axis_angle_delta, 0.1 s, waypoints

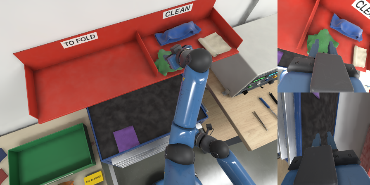R 481 -66 141, 75 39 -53, 47 24 85, 24. L 726 -109 417, 71 -4 -71, 15 -97 20, 32. Base. Camera 345 178 991, 42 -15 -90, -37 -93 -2

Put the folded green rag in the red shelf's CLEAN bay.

right position: 0.0 0.0 0.0; rotation: -0.12 0.97 0.23 0.3
left position: 2.7 0.1 -1.2; rotation: 0.77 0.13 -0.62 9.3
base: 0.0 0.0 0.0
